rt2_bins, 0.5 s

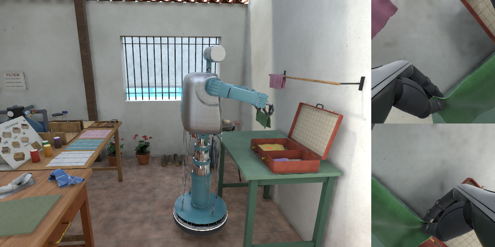R 547 40 273, 25 0 -97, 97 1 25, 0, tips 14 37 124, 23 50 125, 3 51 125. L 546 232 273, 25 0 -97, -97 -1 -25, 0, tips 15 -36 125, 22 -52 126, 3 -50 124. Base. Camera -259 -1620 682, 8 96 -27, 100 -8 0

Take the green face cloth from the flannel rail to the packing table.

0 131 128 63 128 141 127 255 128 128 128 128 128 128 128 128 128 132 129 63 128 142 128 255 128 128 128 128 129 127 128 128 128 128 128 128
